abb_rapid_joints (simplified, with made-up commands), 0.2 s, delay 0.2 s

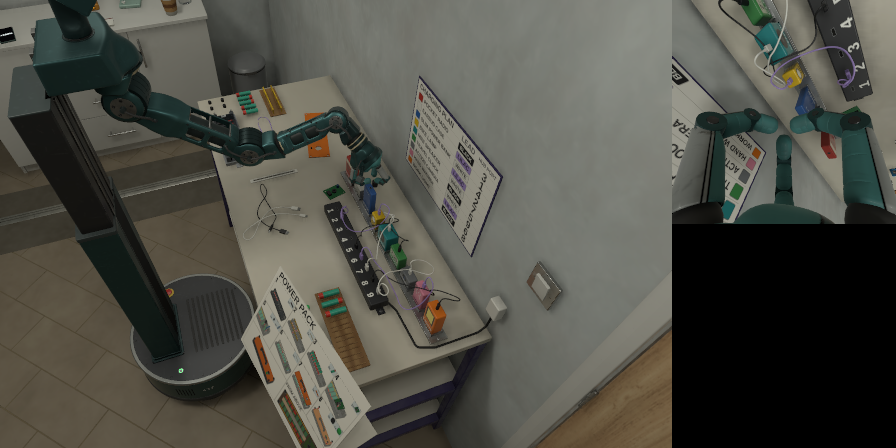R joints 13 50 65 -28 -72 -128, 701 -189 233, 30 -2 -95, -45 88 -16, 16, tips 0 -17 136, 14 8 136, -14 8 136. Torso joints 765. Base. Camera 221 -1145 1298, 22 60 -77, 94 -34 1
MoveAbsJ [13.3,49.5,65.2,-28.0,-71.5,-127.6], v10, fine, tool0;
g_MoveTo 16.3;
Set_thumb [0.0,-16.5,135.7];
Set_index [14.4,8.3,135.8];
Set_middle [-14.1,8.1,135.5];
Set_torso [765.0];
Set_base [0.0,0.0,0.0];

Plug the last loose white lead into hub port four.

MoveAbsJ [13.4,44.2,68.7,-26.4,-83.7,-100.1], v200, fine, tool0;
g_MoveTo 16.1;
Set_thumb [0.0,-16.7,136.2];
Set_index [14.0,8.5,136.0];
Set_middle [-14.0,8.5,136.0];
